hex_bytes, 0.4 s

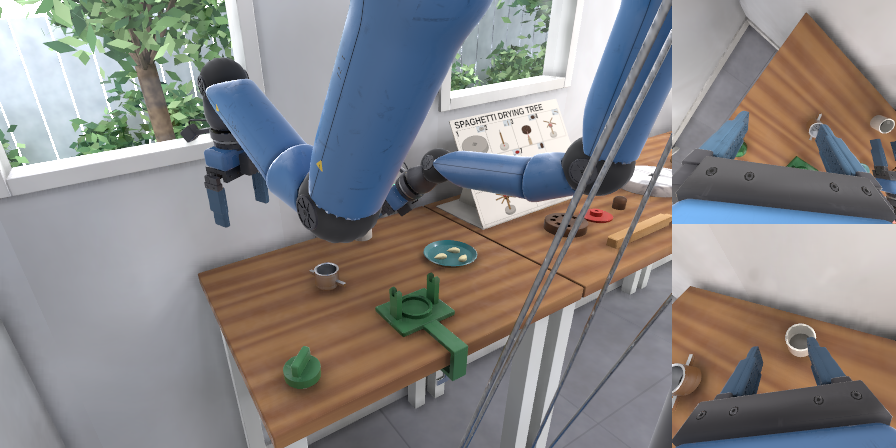R 56 447 972, -65 66 39, 52 0 86, 63. L -193 301 725, -5 99 9, 55 -5 83, 94. Camera 532, -3 43 90, 100 7 0

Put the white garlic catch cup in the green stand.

7F19058627117F88BC310801801800800800800000
